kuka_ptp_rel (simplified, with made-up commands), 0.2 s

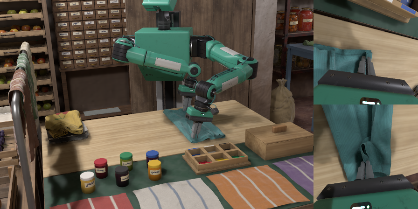R joints 97 -13 -104 88 -87 86 -111, 448 174 822, 11 -19 -98, 50 -84 22, 4. L joints 81 37 -85 70 91 -74 62, 750 250 807, 12 -22 -97, 49 -84 25, 4. Torso joints 519. Base. Camera 2245 398 1462, -93 -19 -32, -19 98 -4

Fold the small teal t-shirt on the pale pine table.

R: PTP_REL {A1 0.01, A2 0.19, A3 -0.03, A4 0.11, A5 -0.03, A6 -0.02, A7 -0.08}
R: GRIP(5.5)
L: GRIP(0.0)
